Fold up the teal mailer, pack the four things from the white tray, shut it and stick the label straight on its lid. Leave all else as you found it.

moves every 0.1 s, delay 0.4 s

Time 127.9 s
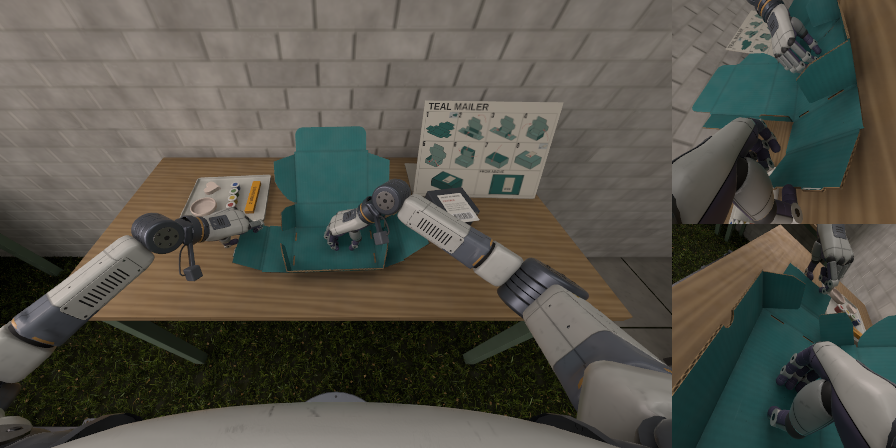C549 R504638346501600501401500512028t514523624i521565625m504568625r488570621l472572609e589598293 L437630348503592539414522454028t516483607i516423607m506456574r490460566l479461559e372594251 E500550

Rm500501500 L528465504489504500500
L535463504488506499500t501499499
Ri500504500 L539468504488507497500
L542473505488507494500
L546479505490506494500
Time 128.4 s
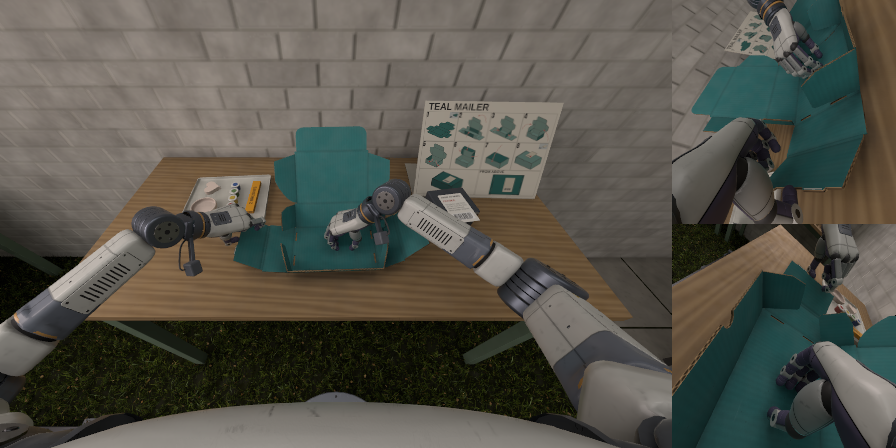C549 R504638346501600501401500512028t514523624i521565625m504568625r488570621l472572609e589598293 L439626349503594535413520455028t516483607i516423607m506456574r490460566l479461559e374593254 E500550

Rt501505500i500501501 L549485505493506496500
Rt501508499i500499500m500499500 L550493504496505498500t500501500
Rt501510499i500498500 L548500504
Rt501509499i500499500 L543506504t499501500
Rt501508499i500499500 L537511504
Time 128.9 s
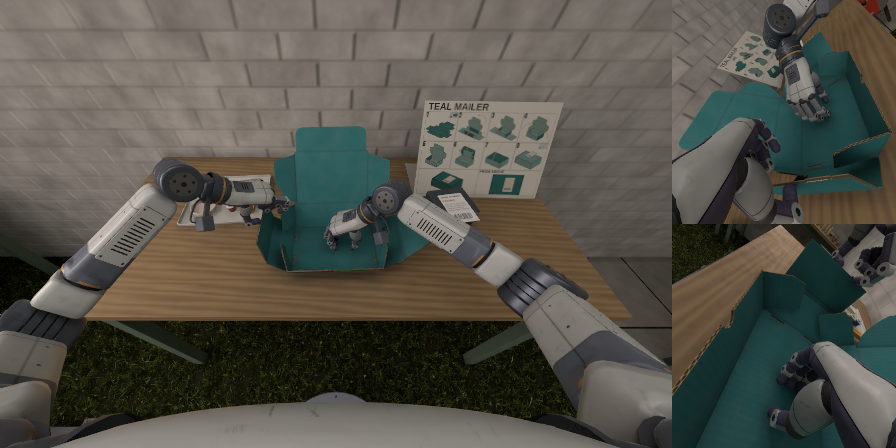C549 R504638346501600501401501512030t514523624i521567624m504569625r488570621l472572609e589598293 L457611349511598517410517460028t517483606i516423607m506456574r490460566l479461559e384594275 E500550

Rt501506499 L526512504
Rt501505499i501500500 L513509503
Rt501504500i500501500m500501500 L491500502t500501500
L464491500
Rt501506499i500499500 L444490499
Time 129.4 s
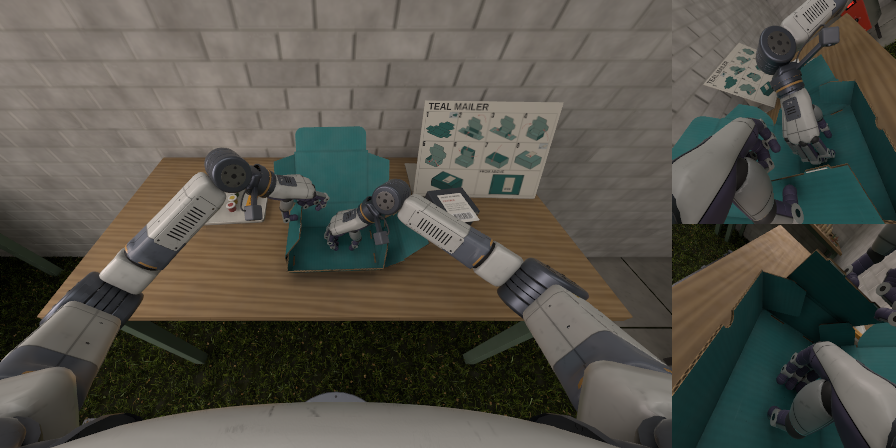C549 R504638346500600501401500512029t514523624i521567625m504568625r488570621l472572609e589598293 L482609350514598512408517465028t516483607i516423607m506456574r490460566l479461559e398598287 E500550

Rt501508499m500499500 L435498498
L436511499
Rt501509499i500498500 L442523499499500500500
L456514500
L473488501
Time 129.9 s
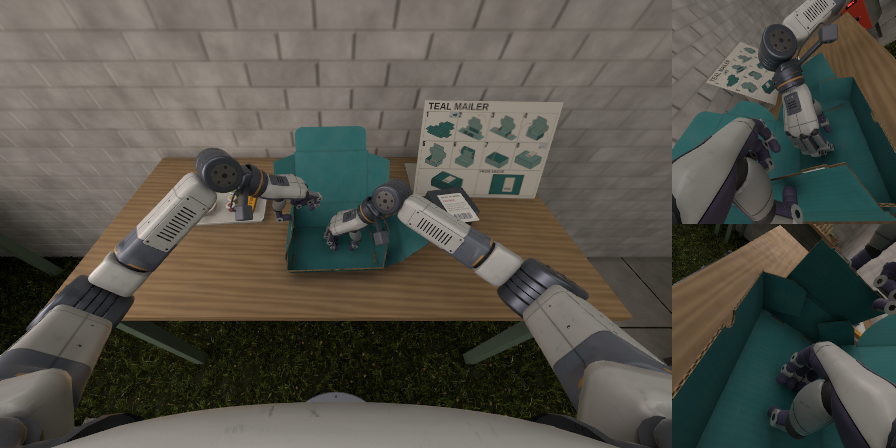C549 R504638346500600501401500512029t514524624i521567625m504569625r488570621l472572609e589598293 L476608349514598512408517464029t516484607i516423607m506456574r490460566l479461559e392596283 E500550

Rt501508499i500499500 L479473494500498500500t499505508i499490513
Rt501507499 L470479479500495499500t500513516i499478518
Rt501506499i500500501m500501500 L465495471501488498500t497525515i500477513
Rt501505500 L471506474503479496500t498522508
L482512481505474495500t501514500i500493499
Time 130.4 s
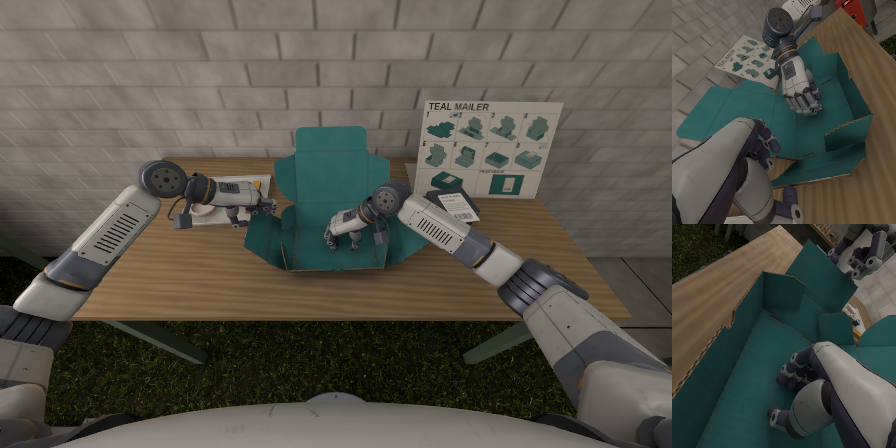C549 R504638346500600501401500512029t514523624i521567625m504568625r488570621l472572609e589598293 L449612348515598512408518465029t516484607i516423607m506456574r490460566l479461559e379592270 E500550

Ri500502500 L488515485505471494500t501505499i500496499
Rt501503500 L491515486505471494500e488480457
Rt500501500i500503500 L493515486505472494500e500506460
L493515487505472494500e516539457
L491516487505471494500e533563454
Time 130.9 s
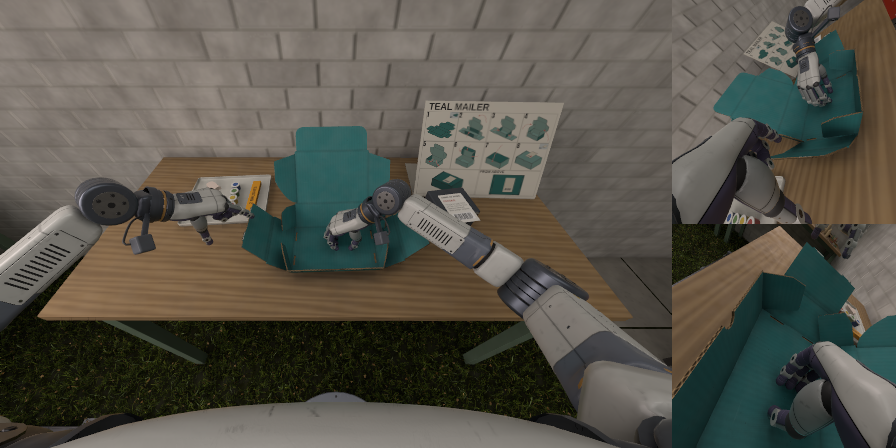C549 R504638346500600501401500512027t515525624i521565625m504568625r488570621l472572609e589598293 L435607337515597520422524442068t514510624i515397624m506456574r490460566l479461559e365581247 E500550

Rt501501500 L489516487505470494500e547569452
Rt501502500i500501500 L489516487505470494500
Rt501503500 L492513491504476496500
L496508496501487498500
Rt501504500i500499500m500499500
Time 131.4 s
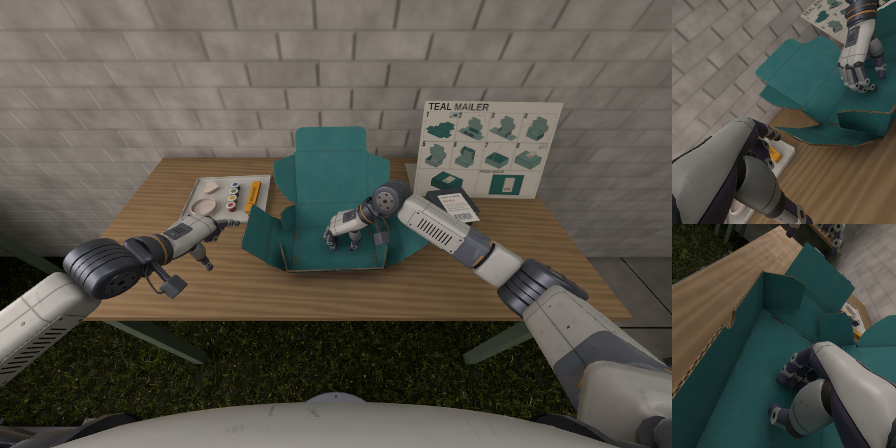C549 R504638346500600501401500512026t515526623i521566624m504568625r488570621l472572609e589598293 L431614329511593536461538416071t515512623i515394623m506456574r490460566l479461559e368589225 E500550

Rt501504500
Rt501505500
hold
hold
Rt501503500
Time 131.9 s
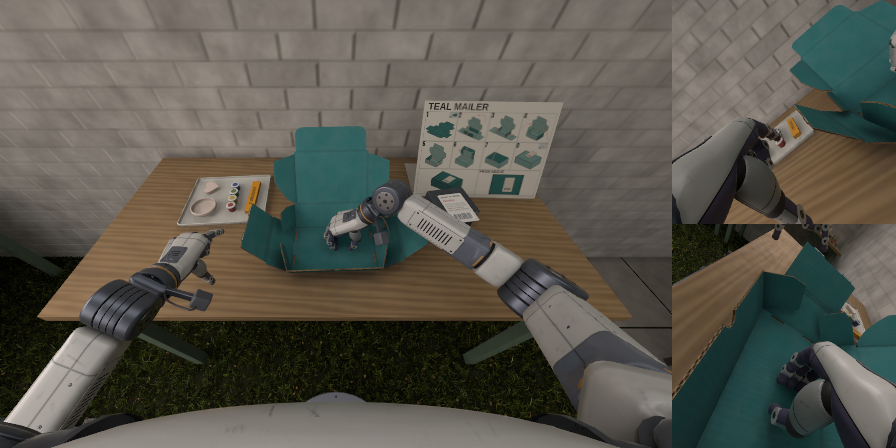C549 R504638346500600501401500512026t515526623i521567624m504569625r488570621l472572609e589598293 L427618325504590544493544411071t515512623i515394623m506456574r490460566l479461559e386608212 E500550

Rt501502500i500500501m500501500
hold
Rt500501500
Ri500502500
Rt500501500
hold
Rt501500501 Lt500504498i501495498m500499506r500500502
Lt500512494i503487493m498485526r499497518l501503506
Lt499518489i505478487m498450540r496473543l499493531
Lt498519486i505481486m498428529r494433544l494456545
Lm500433508r495419521l488419522
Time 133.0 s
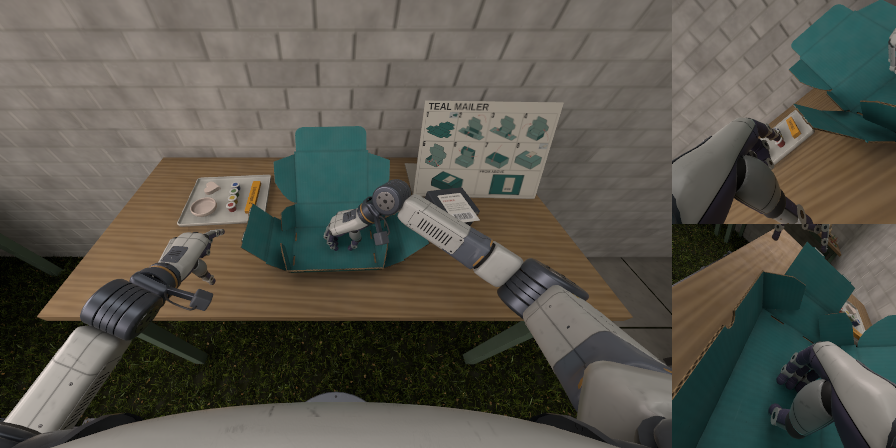C549 R504638346500600501401500512026t515526623i520566624m504569625r488570621l472572609e589598293 L427618325504590544493544410071t515512623i515394623m506456574r490460566l479461559e386608212 E500550

Lt501507493r500442499l491427497
Lm500481493r503475492l497459481
Lr503487493
R502507500t501502500i500501501 L501503502t500496505i500508507m500504506r501502504l503508507
R505487502t501504499i500500501m500499500 L503507503t500488509i500513510m500511509r500509508l502508508
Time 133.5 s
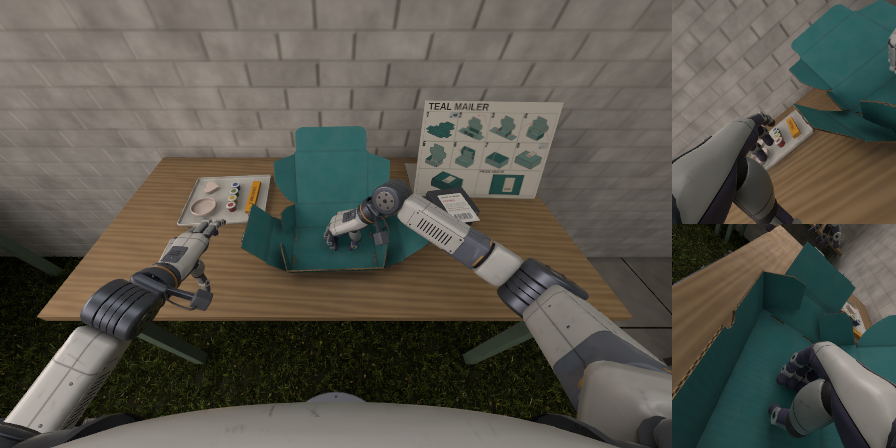C549 R504638346500600501401500512026t515526624i520567624m504569625r488570621l472572609e589598293 L427618325504590544493544410096t513534609i521372609m504389615r485401616l473420607e386608212 E500550

R509463504499501501500 L505512503t500488509i500513510m500512509r500512509l502509508
R511443507t500501500m500500501 L507513502t500489507i500513509m500513509r500511507l501505504
R515442509500500500500t500496501i500502500m500502500l500501500 L507513501501501501500i500506504m500504504r500505503
R524454519499496500500t500494501i501503500m500502500 L507513502t500496502i500506503m500505503r500504503
R534467531498493500500t500495501m500502500 L507514502500501500500t500497502m500503501
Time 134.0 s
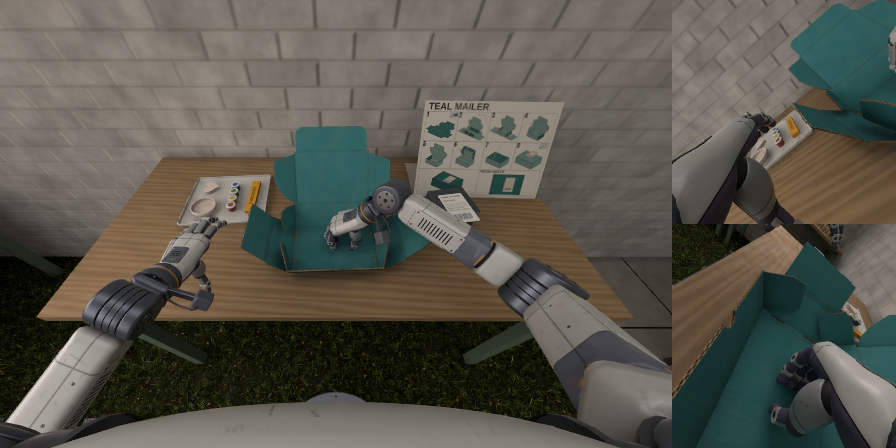C550 R505637345501600500401501512025t515528623i520567625m504568625r488570621l472572609e590597292 L427619325504590543493544410096t515532611i521377613m504376614r487378612l471386595e387609211 E500550

R541478538498491500500i500502500 L507514503t500497502m500502501
R542486537499491500500 L507513502t500498500i500505502m500504501
R535502530499492500500 L507514502t500504498i500499500m500501500
R525516522499494500500 L506512501500501500500t500497501i500499500
R513515511 L504508501t500488504i500503501m500502500
